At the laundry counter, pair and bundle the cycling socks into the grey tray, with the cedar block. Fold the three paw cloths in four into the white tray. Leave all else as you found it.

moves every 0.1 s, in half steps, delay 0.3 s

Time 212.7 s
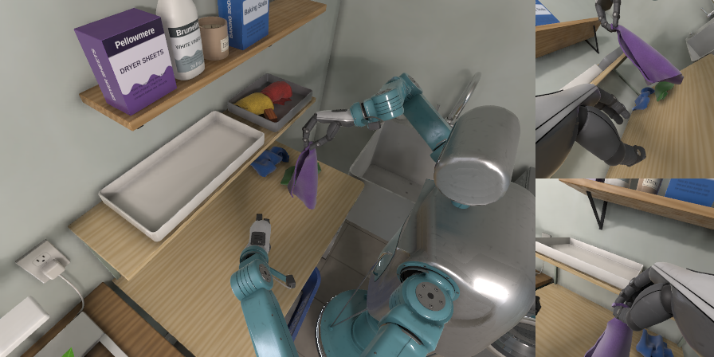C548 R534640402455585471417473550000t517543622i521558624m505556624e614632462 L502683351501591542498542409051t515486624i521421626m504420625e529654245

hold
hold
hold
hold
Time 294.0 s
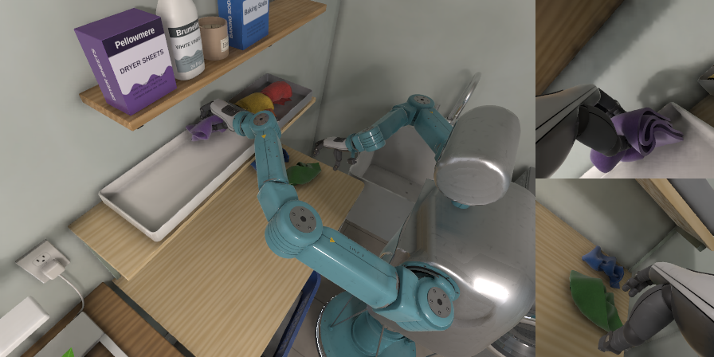C548 R561699447488599508428486568080t515500625i521594626m504594626e641658474 L461640423447577535565563457009t506465623i521444624m505437627e517628324

L512516492497500495500
L512516492497500495500
L512514492495500493500e501492493
L511512493494500492500
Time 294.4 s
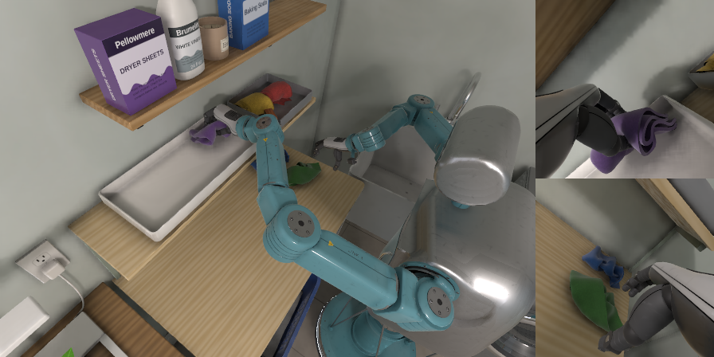C548 R561699447488599508428486568080t515500625i521594626m504594626e641658474 L464644422450580533567560456009t506465623i521444624m505438626e516628322

L511510493495500493500
L510512495495500493500
L507510495495500493500
L505506497m500512495
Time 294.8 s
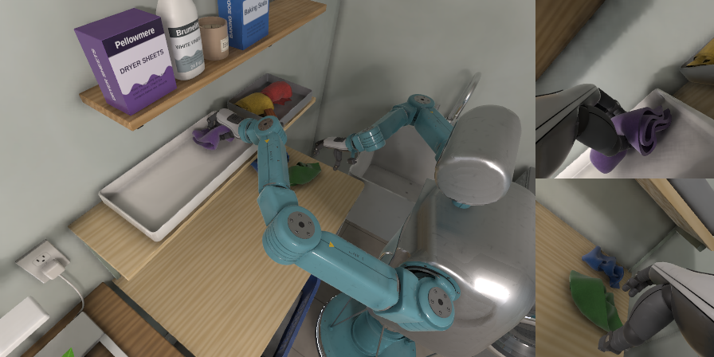C548 R561699447488599508428486568080t515500625i521594626m504594626e641658473 L467647420454583531569555454009t506465623i521445624m505438626e515627321

L504502498
L501502498498498499500
hold
hold
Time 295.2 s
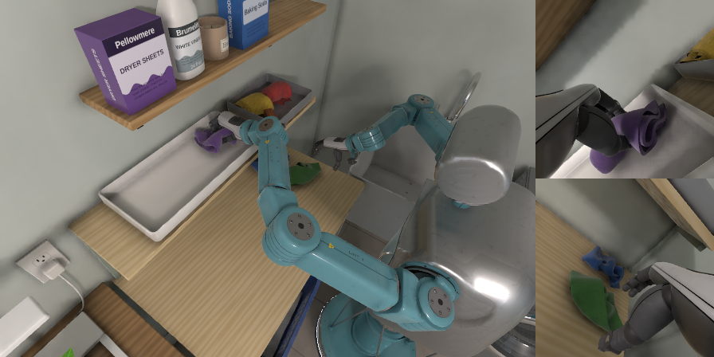C548 R561699447488599508428486568080t515500625i521594626m504594626e641658473 L468649419457585529571552452009t506465623i521445624m505438626e515627320

hold
Lt511478492i499509496m500508496
L503498500500502497500t509498499i500492501m500494499
L503498500498502496500t509522501i500473502m500481500
L501496498498500496500t509530501i500469501m500476500
L501496498498500496500t505531500i500471499m500477499
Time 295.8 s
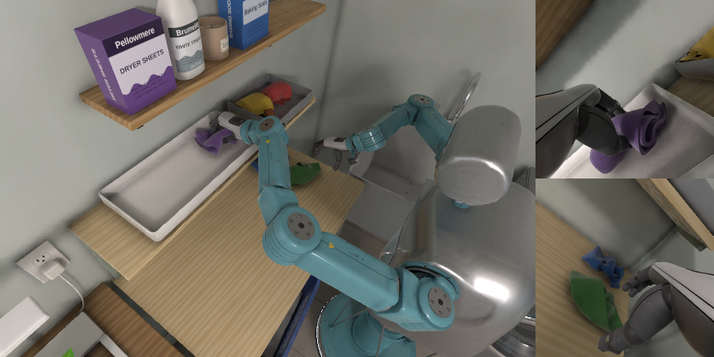C548 R561699447488599508428486568080t515500625i521594626m504594626e641658473 L468649419457586528571552453009t506466623i521445624m504438626e515627320

L503496500497500497500t502517499i500487499m500488499
L503500500497500497500t501512499i500497500
L502502501498500496500t500510499
L500500500
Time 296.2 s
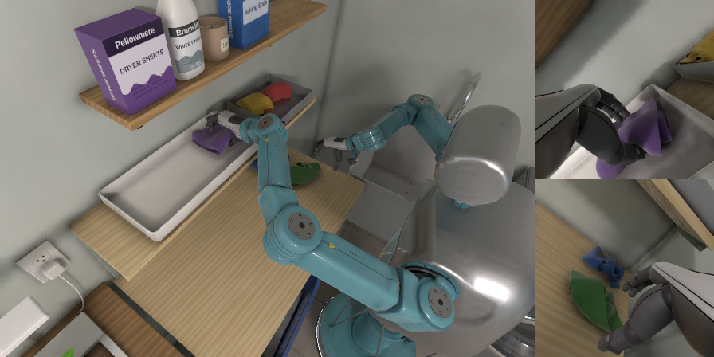C548 R561699447488599508428486568080t515500625i521594626m504594626e641658473 L469648418460587528573549452060t515489625i521413626m504414626e516627320

L501500498498500499500i500501500
L501500498498500499500
L501498498498500499500
L501498498t499502500
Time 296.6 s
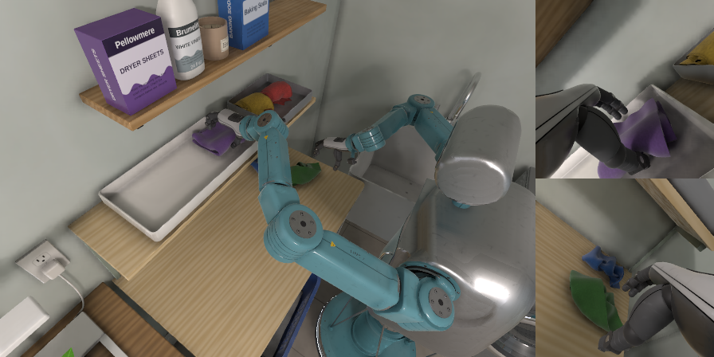C548 R561699447488599508428486568080t515500625i521594626m504594626e641658473 L469647418462588527574547451073t516498624i521410626m504410625e516626321

L501496498498500499500t499500500
L501496498t499496500
L503494500t500495500
L503494500
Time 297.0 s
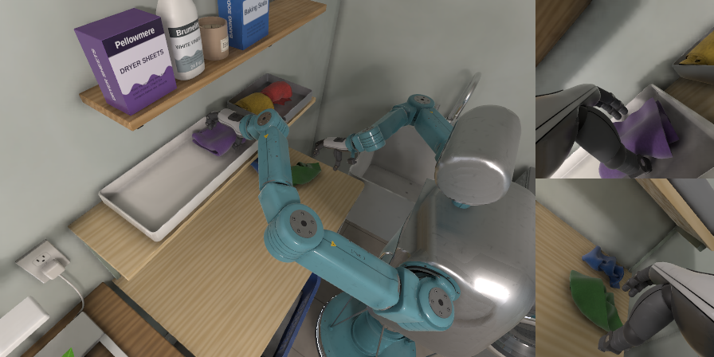C548 R561699447488599508428486568080t515500625i521594626m504594626e641658473 L470647418462589526574545451077t516501624i521410626m504410625e516626321

L503492497
L505488497
L507482495502500501500
L510480495502500504500
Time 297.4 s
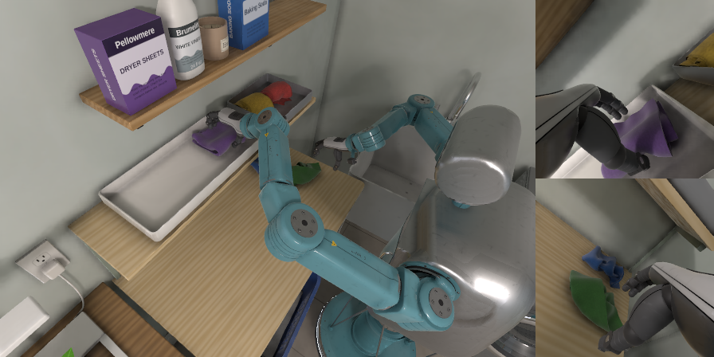C548 R561699447488599508428486568080t515500625i521594626m504594626e641658473 L470646418463589525574545450072t515497624i521410626m504410625e516625321

L509478492503500505500
L511476491503500505500
L513476490503500505500
L519476487503500505500e504482483
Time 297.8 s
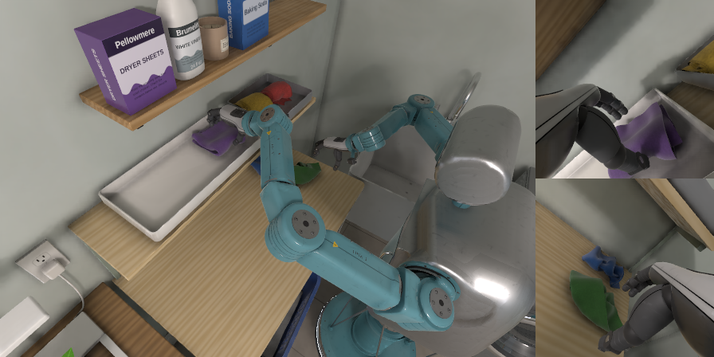C548 R561699447488599508428486568080t515500625i521594626m504594626e641658473 L472642417462589526574546451072t515497624i521410626m504410625e517624320

L524474484503500505500e504482477
L528472482505500507500e504482474
L528472482505500507500
L521480484
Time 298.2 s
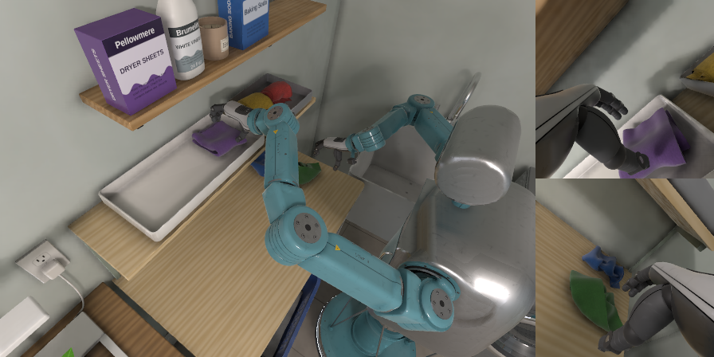C548 R561699447488599507428486568080t515500625i521594626m504594626e641658473 L475637415458586528572551452072t515497624i521410626m504410625e517621317

L515484489502500501500
L508492494502500501500
hold
hold
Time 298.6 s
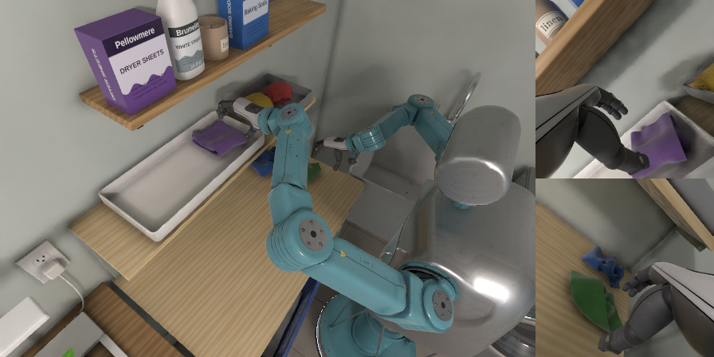C548 R561699447488599508428486568080t515500625i521594626m504594626e641658473 L480631411454583531569555454072t515497624i521410626m504410625e518618312

hold
R500502503t500505500i500496500m500495500 L504500498
R499502504t500511500i500491500m500489500 L509500492500502500500
R501504508498500499500t500511500i500490500m500488500 L517500486500504500500
R501506511500498497500t500511500i500490500m500488500 L522500480500506500500
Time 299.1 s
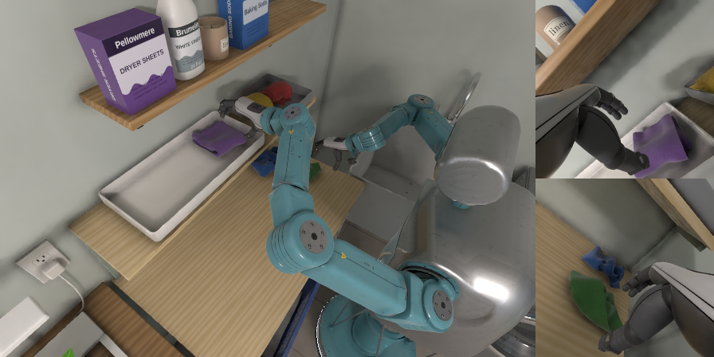C548 R561699447488599508428486568080t515500625i521594626m504594626e641658474 L481630410454583531569556454072t515497624i521410626m504410625e518617311

R500510516500496497500t500509500i500490500m500495500 L530500473500508500500
R499512520t500503500i500496500m500494500 L538500467500510500500
R499512526498496499500t500502500i500496500 L544500461500512500500e500494453
R499514526500496497500t500500499m500499499 L546502458498512499500
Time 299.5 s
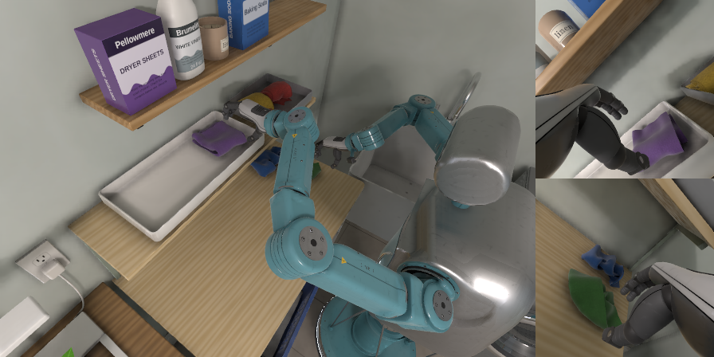C548 R561700449489599507428487568056t515511625i521583626m504581626e642658474 L485630407455583533568556452072t515497624i521410626m504410625e517617307

R499516526500496497500t500507499i500493499m500498499 L545506457498514499500
R499516523498496499500t499500500i500498500m500499500 L538512456497516497500
R499516523498496499500t500505500i500496499m500497500 L530518455497518497500
R499516523500496497500t500499500i500502500m500501500 L526524454497520497500t500495501i500502500m500503501
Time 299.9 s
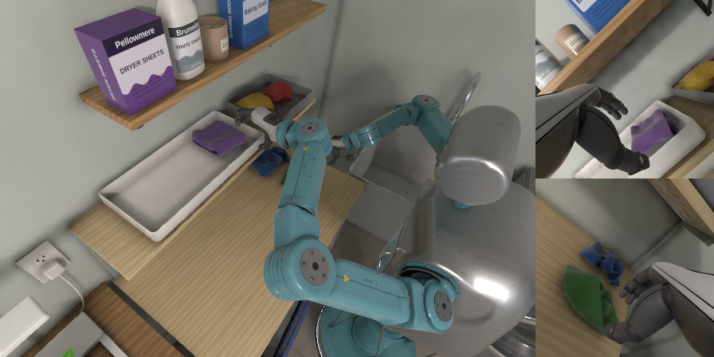C548 R561703454491599506426489566046t515516624i521577626m504576626e646659474 L494630399457583536563556447072t515497624i521410626m504410625e517617297

R499516523500496497500i500502500m500501500 L520532452495522496500t500490501i500508500m500508501
R499516520 L513536451494524495500t500487500i500511500m500512500
R499518520498498499500 L509540450494524498500t500490500i500511500m500511500e507538430
R499518520498496499500 L507542451494526498500i500503499m500502499e513536432
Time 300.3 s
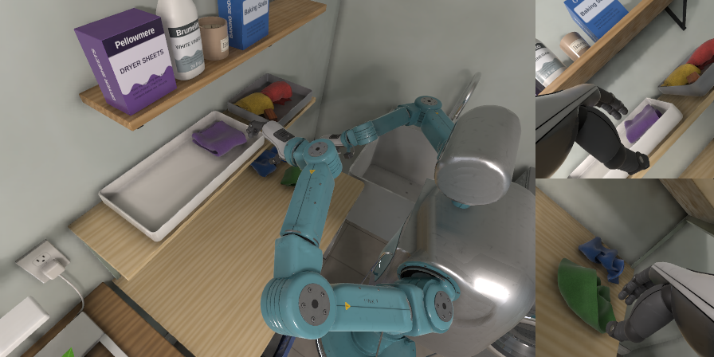C548 R561707459492600505423491564039t515520624i521573625m504575625e649659474 L501634390463584540556555438070t515496624i521411625m504410625e516621284

R499516520 L506544453494526495500t500501500i500501500m500502500
R499516517500498500500 L506544453494524495500t500500499i500502500m500502500
R498516514500496497500 L502546454495524496500t500490498i500509499m500506499
R498516514 L499546457495524496500t500499500i500502500m500502500
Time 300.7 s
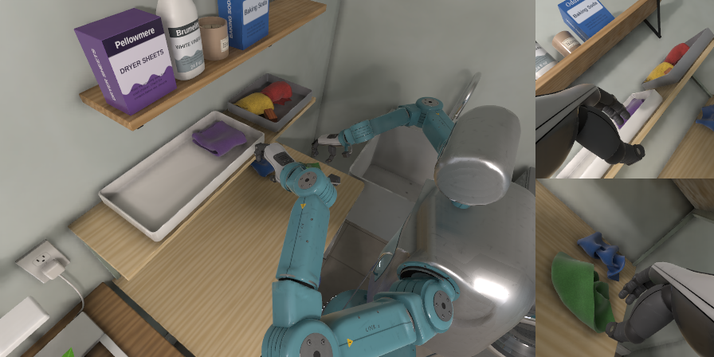C548 R560710463493600504422492562043t515518624i521575625m504576625e651660474 L504643379472586543545551427046t515483624i521422625m504422626e517629269

R498516514500498500500 L497550458495524496500t500495500i500503500m500502500
R498514512500498500500 L494552461496524499500t500504501i500497501m500499501
R498512509498496499500 L491554464497524500500m500499500
R498512509 L490554465496522499500
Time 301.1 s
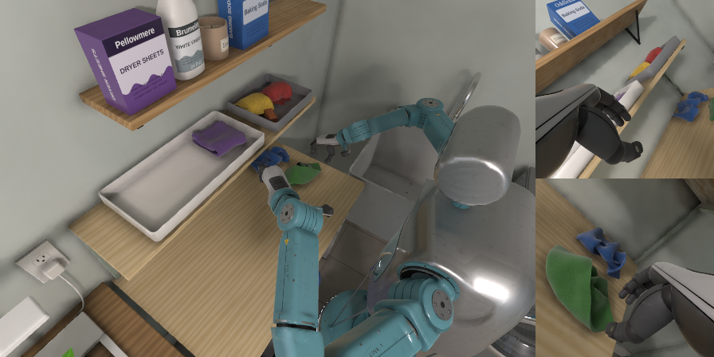C548 R560714466495600504420493560043t515518624i521575625m504576625e652661474 L505653369483588544532547418037t515479623i521427625m504426625e521639257

R499512507500498500500 L489554464496522499500t500501500
R499512507500498500500 L490554465497522500500
R499512507501496498500 L490550468497520500500
R498510506 L492546472497520500500
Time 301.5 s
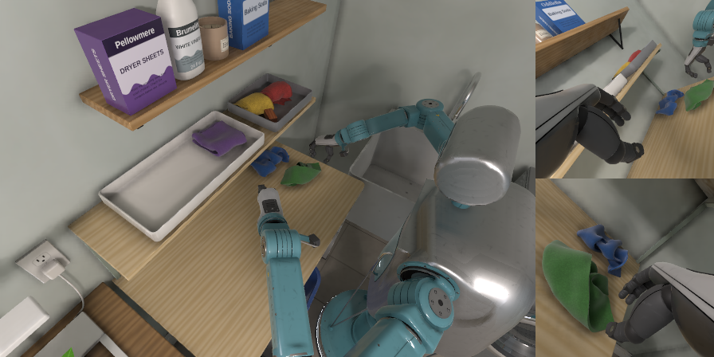C548 R560717469495600503419494558043t515518624i521575625m504576625e652662474 L504664361491589544517545412042t515482624i521425626m504424625e525646249

R498508506498498499500 L493538478497516500500
R499506504 L494530482497512500500
R499504502 L496522486497508500500
R499502502 L496514492498506499500
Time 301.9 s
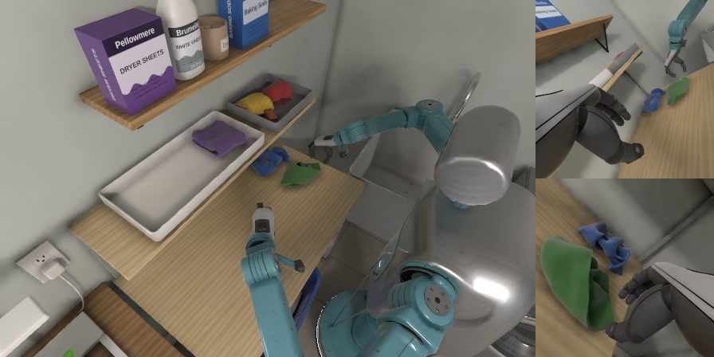C548 R559719470496600503418495556043t515518624i521575625m504576625e652663474 L502675354498590543504543410043t515482624i521425626m504424625e528651246

L498506496
R500500500
hold
hold
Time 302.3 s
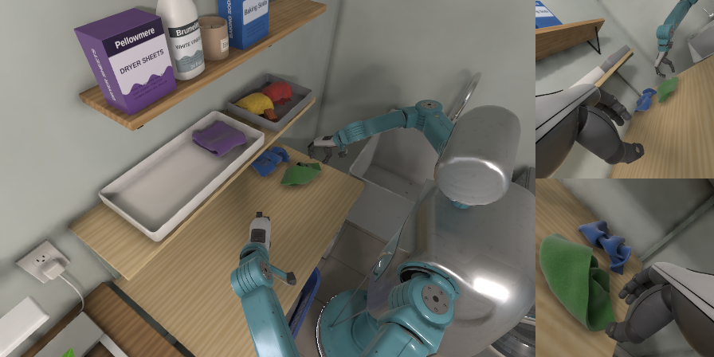C548 R559720471496600502417495556043t515518624i521575625m504576625e652663473 L501680351501591542498542409043t515482624i521425626m504424625e529652245

R499506502500498500500t500501500i500499500
R496514502498496499500t500506500i500496500m500498500
R493520502500496497500t500501500i500499500m500499500
R492524504500496497500t500505500i500496500m500498500
R493524502498496499500t500498500i500501500m499500500
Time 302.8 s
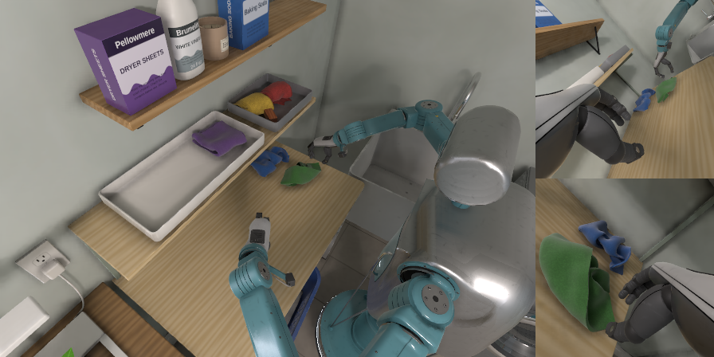C548 R559721471496600502417495556043t515518624i521575625m504576625e652663473 L501680351502591542497542409043t515482624i521425626m504424625e529652245

R496524502498496499500m499500500
R497520500m500501500
R499516502i500501500
R500512500m501500500
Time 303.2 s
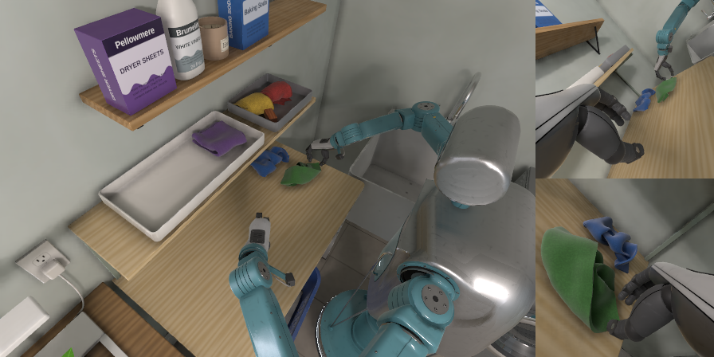C548 R557725471498600501415497553036t515522624i521572625m504574625e650665473 L501680351502591542497542409043t515482624i521425626m504424625e529652245

R500510500
hold
hold
hold
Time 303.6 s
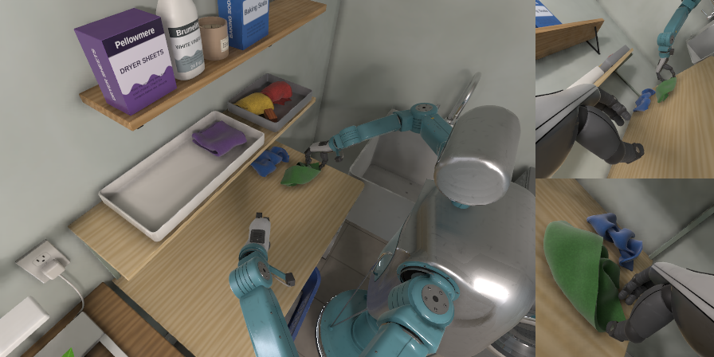C548 R557729471498600501415498552040t515519624i521574625m504575625e650666473 L501680351502591542497542409043t515482624i521425626m504424625e529652245

R500502500
R500504500
R500506500
R500506500
R500506500
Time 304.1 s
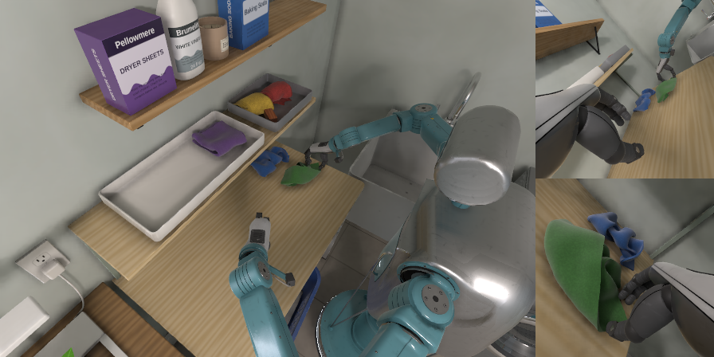C548 R557730471498600501415498552040t515519624i521574625m505575625e649667473 L501680351502591542497542409043t515482624i521425626m504424625e529652245

Rt500500501
R502506501
hold
Rt501503500i500498500m500499500
Rt501509498i500494499m500497499
Rt501515497i500490498m500495499
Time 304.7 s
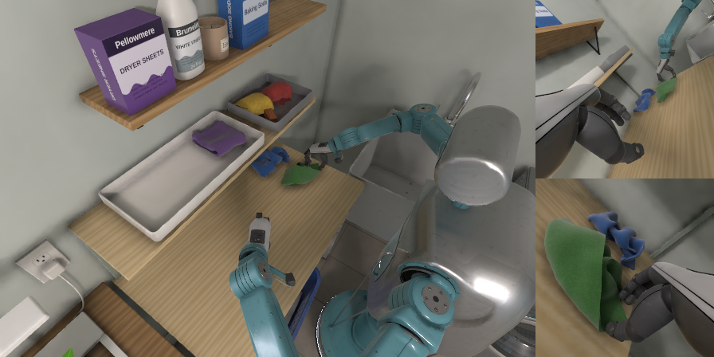C548 R557730471498600501415498552040t515519625i521574625m505575625e649667473 L501680351502591542497542409043t515482624i521425626m504424625e529652245

hold
R500504500t501513497i500492498m500495499
Rt501507499i500496500
R500504500t500501500i500499500m500497500
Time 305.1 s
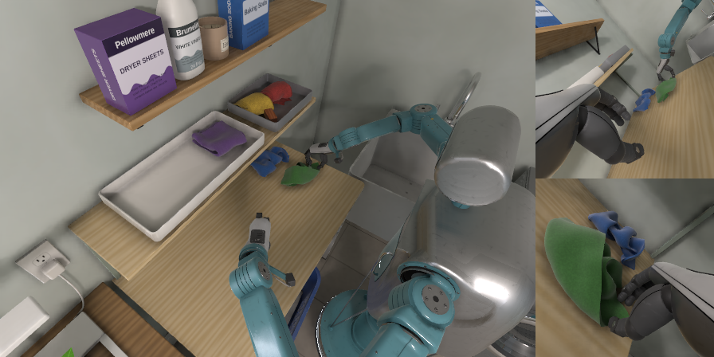C548 R557731471498600501415498552025t515529623i521566624m505571624e649667473 L501680351502591542497542409043t515482624i521425626m504424625e529652245

Rt500497502i500501501
R500504500t499495502
Rt499495502i500502501m500500501
R502506501
Rt500495502i500501501
R503508500t500494502i500501501
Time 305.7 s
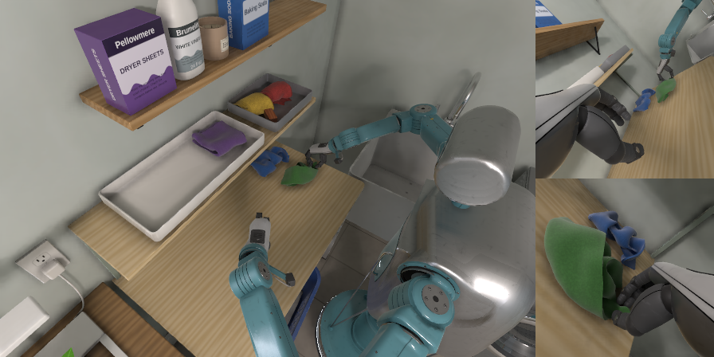C548 R557731471498600501415497552014t516535622i521563624m505566624e649667473 L501680351502591542497542409043t515482624i521425626m504424625e529652245

Rt499493501i500502500
R503508500t499491501i500504500m500501500
Rt499491502i500504501
Rt500491502i500504501m500502500
Rt500490502
R503508500t500497501i500499500m499500500
Rt500503500i500496499m500498500
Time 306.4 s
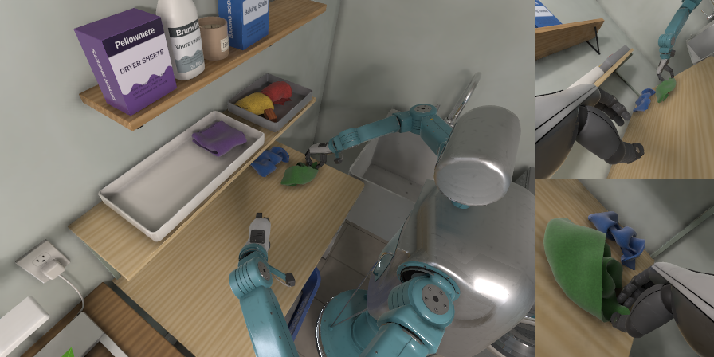C548 R557731471498600501415497552020t515532623i521566625m505567625e649667473 L501680351502591542497542409043t515482624i521425626m504424625e529652245

R503508500t501508498i500493498m500496499
Rt501509498i500493498m500496499
R502506501t501513497i499492498m500495499
Rt501511497i499493498m500496499
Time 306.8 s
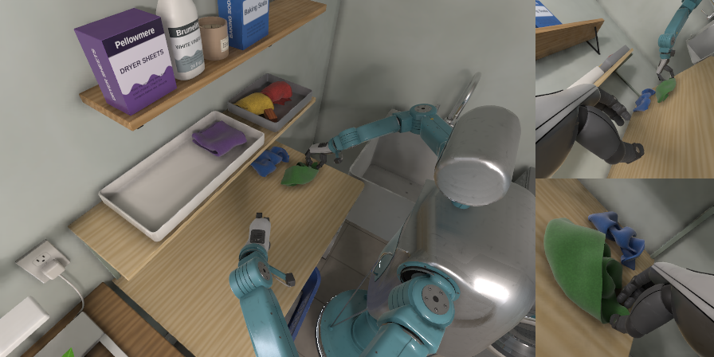C548 R557731471498600501415497552020t515531623i521565625m504567625e649667473 L501680351502591542497542409043t515482624i521425626m504424625e529652245

Rt501510497i500493498m500496499
R500504500i500494498m500497499
Rt501506498i500494499
R500506500t500504499i500495499m500499500
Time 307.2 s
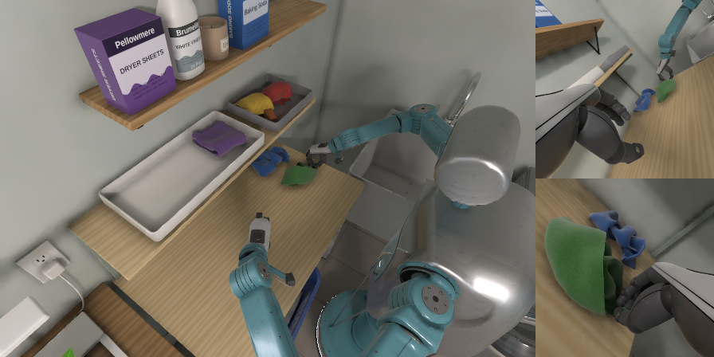C548 R557731471498600501415498552003t516542621i520558623m504562624e649667473 L501680351502591542497542409043t515482624i521425626m504424625e529652245

Rt500503500i500496500
Rt500501500i500498500m500500501
Rt500504499i500496499m500499500
Rm500498500
Rt501509497i499492497m500497499
R502506501t501510496i499491497m500496499
Rt501511496
hold
Ri500491497m500497499
Rt501511496m500496499
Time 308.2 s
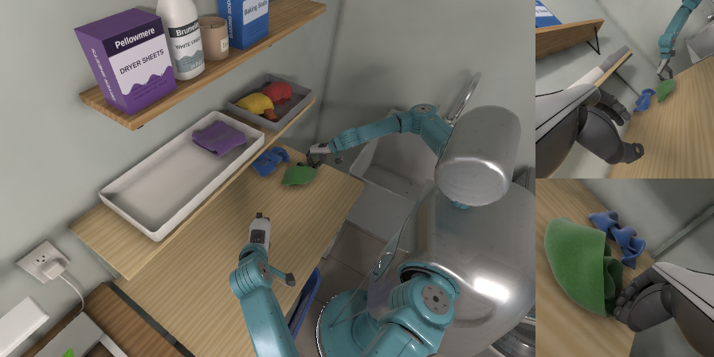C548 R557731471498600501415497552000t516542622i521557624m504558624e649667473 L501680351502591542497542409043t515482624i521425626m504424625e529652245

Ri500490497
Rt501512496
Rt501512495
Rt501513495i499490496m501496498
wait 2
R500498500501500498500
R500492497503500497500
R500482494505498497500
R499472492508498496500
R501468493511498496500
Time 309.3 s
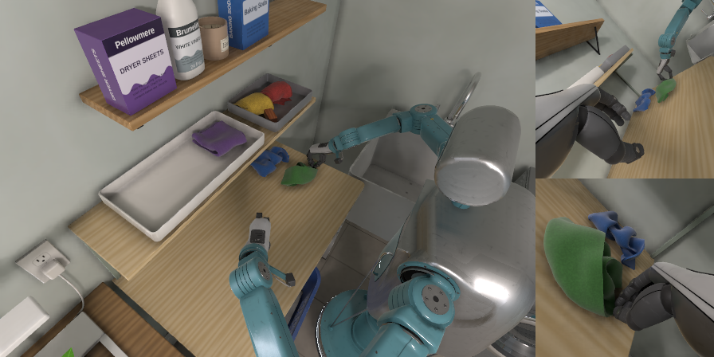C548 R557731471498600502415497552000t517543622i521556625m505557624e649667473 L501680351502591542497542409043t515482624i521425626m504424625e529652245

R501468493510496495500
R499466489510494495500
R497460485510492495500
R495452478509486492500
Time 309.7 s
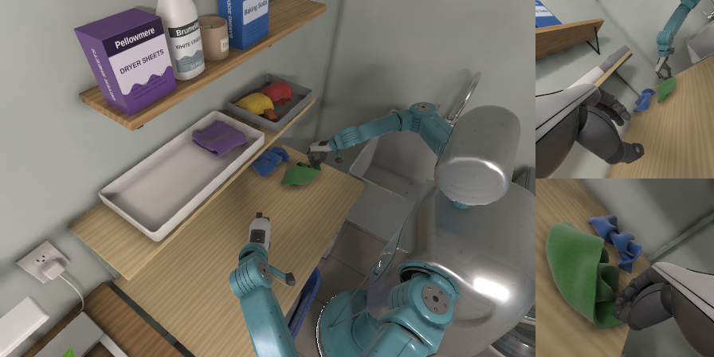C548 R557726470500600507414497551000t517543622i521556625m505557624e648665473 L501680351502591542497542409043t515482624i521425626m504424625e529652245

R495448472511482491500
R495444469512482489500
R495444469512482489500i499489496
R495444469512480489500
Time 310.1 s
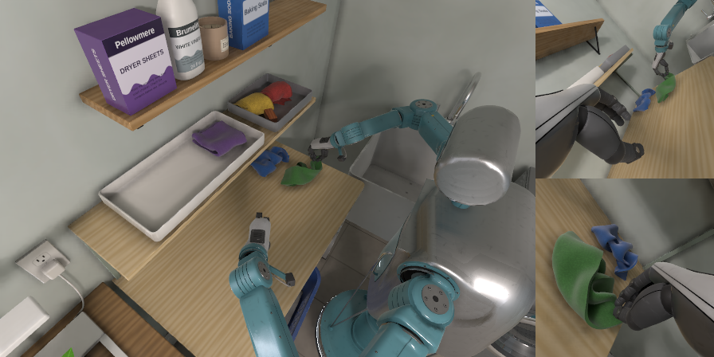C548 R557717467504599514411497545000t517543622i521556625m505557624e646662474 L501680351502591542497542409043t515482624i521425626m504424625e529652245

R496446471512480489500
R497456476509484492500m500497499
R497468482507490495500
R498484490
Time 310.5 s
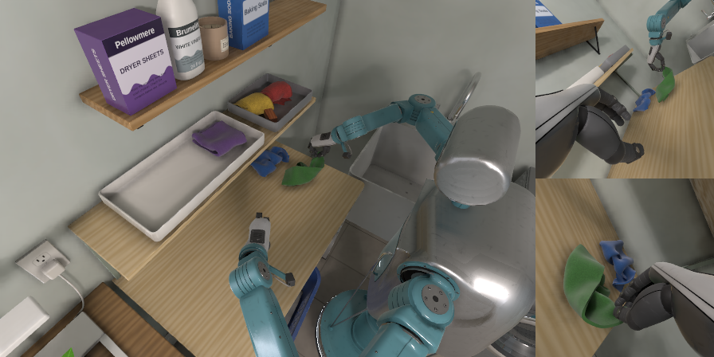C548 R556705461509597524405501531000t517543622i521556625m505556623e641657474 L501680351502591542497542409043t515482624i521425626m504424625e529652245

R500494497501498498500
hold
hold
hold
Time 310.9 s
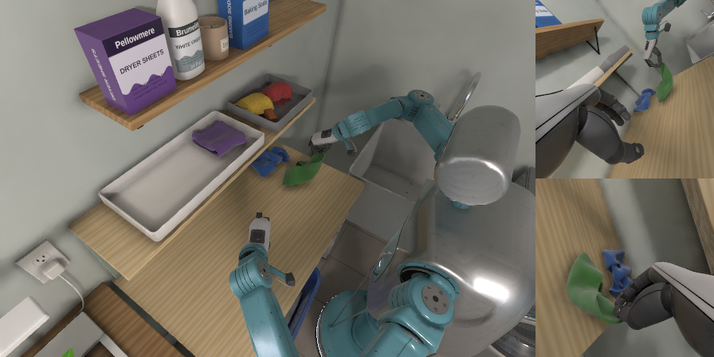C548 R556697457510595530403503523000t517544622i521556625m504555623e638653473 L501680351502591542497542409043t515482624i521425626m504424625e529652245

hold
hold
hold
hold
hold
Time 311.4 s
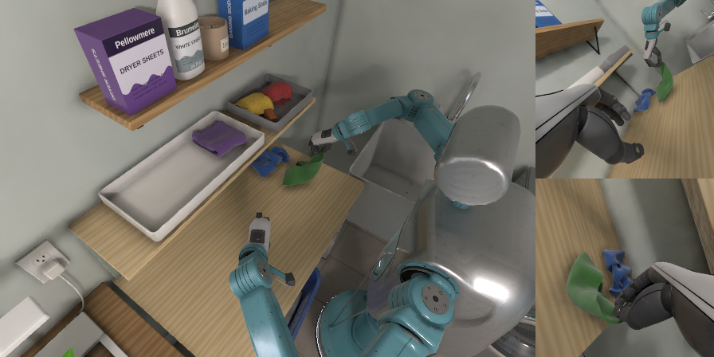C548 R556697457511595531403503523000t517544622i521556625m504555623e638653473 L501680351502591542497542409043t515482624i521425626m504424625e529652245

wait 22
R498496499
R498492496499500502500
R498484490497500503500
R496476486497500503500
R494466482497500503500
R493458478496500505500
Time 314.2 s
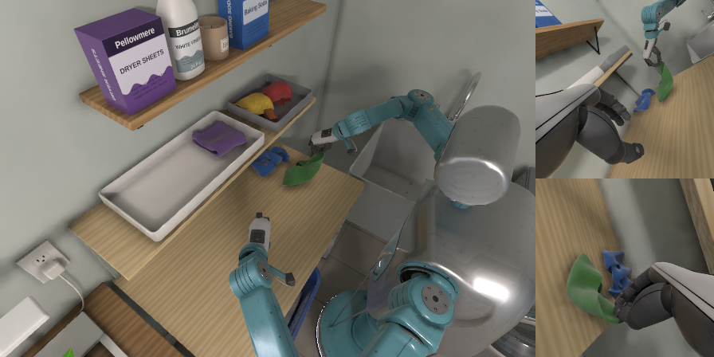C548 R555696457510595530403503523000t518544622i521556625m504555623e638653473 L501680351502591542497542409043t515482624i521425626m504424625e529652245

R492454472495500506500
R492450469495500506500e490470497
R493450471496500505500e488468495
R492448472495500506500e482478493
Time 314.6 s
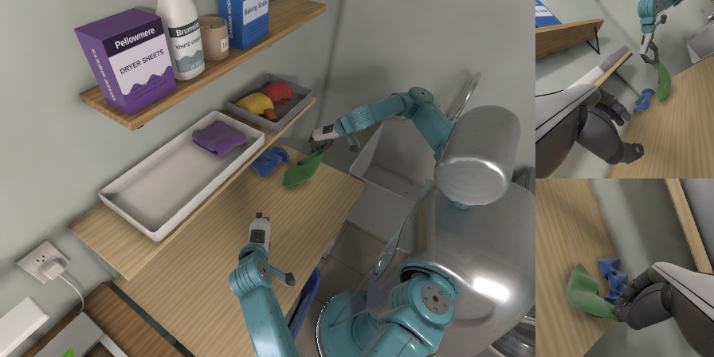C548 R554689452507596528403500523000t518544622i521556625m504555623e636650473 L501680351502591542497542409043t515482624i521425626m504424625e529652245

R491448471495498506500e482480493
R491448471495498506500
R492448469495500506500
R490450468495500506500
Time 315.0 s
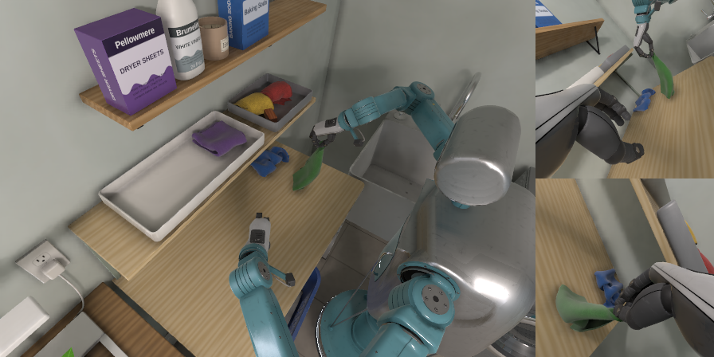C548 R552677446502597524403497523000t518544622i521556625m504555623e633645472 L501680351502591542497542409043t515482624i521425626m504424625e529652245

R489454467495500506500
R487456466495500506500
R486460461493500505500
R482462459493500505500
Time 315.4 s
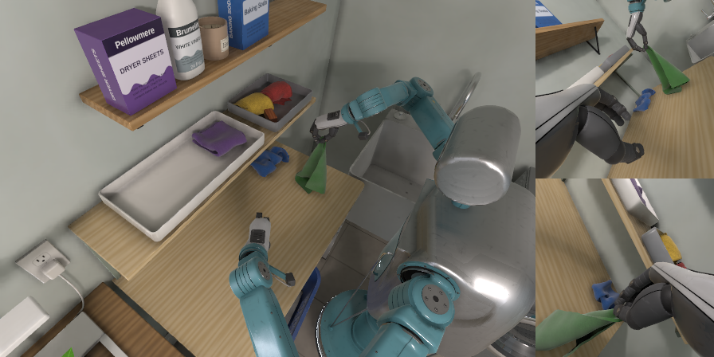C548 R550666439498598520403493522000t518544622i521556625m504555623e630640470 L501680351502591542497542409043t515482624i521425626m504424625e529652245

R481466458494500508500
R481468455494500508500
R480470452492500506500
R479470453492500506500
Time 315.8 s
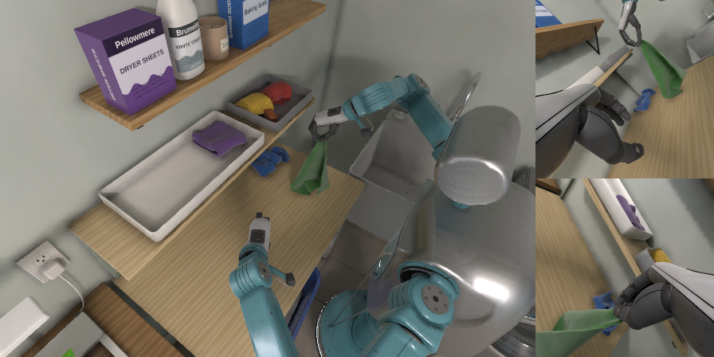C548 R546658430494599516403490523000t518544622i521556625m504555623e624635467 L501680351502591542497542409043t515482624i521425626m504424625e529652245

R479470453494500508500
R479470453494500508500
R479470453495500506500
R479472453493498505500
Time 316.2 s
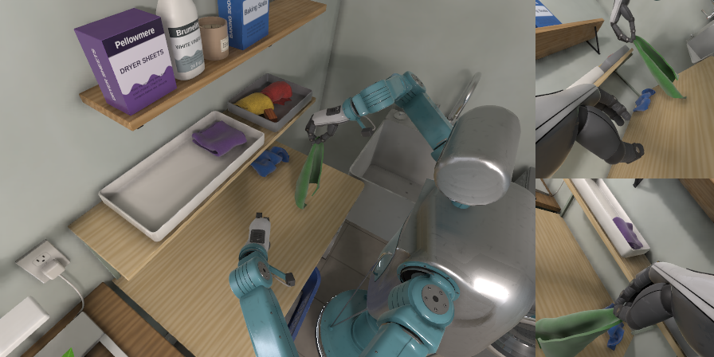C548 R542651420489599511404487523000t518544622i521556625m504555623e617631463 L501680351502591542497542409043t515482624i521425626m504424625e529652245

R482474456492498506500
R483476462495500506500
R486480470496500505500
R489484475496500505500
